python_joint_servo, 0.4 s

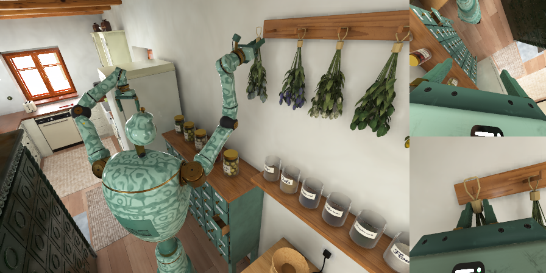R joints 118 27 -11 76 15 -95 -156, 366 -514 2160, 67 -66 35, -70 -71 0, 25. L joints 157 31 -122 74 -103 152 154, 353 242 1828, 0 0 -100, 0 100 0, 110. Torso joints 763. Camera -655 -487 2260, 84 22 -50, 21 -97 -8
right.servo_j([2.053, 0.478, -0.197, 1.333, 0.261, -1.663, -2.722])
right.gripper.move(0.025)
left.servo_j([2.747, 0.544, -2.129, 1.295, -1.791, 2.648, 2.696])
left.gripper.move(0.110)
torso.move(0.763)

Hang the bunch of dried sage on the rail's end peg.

right.servo_j([2.050, 0.518, -0.231, 1.230, 0.241, -1.526, -2.730])
right.gripper.move(0.001)
left.servo_j([2.749, 0.546, -2.129, 1.297, -1.791, 2.648, 2.696])
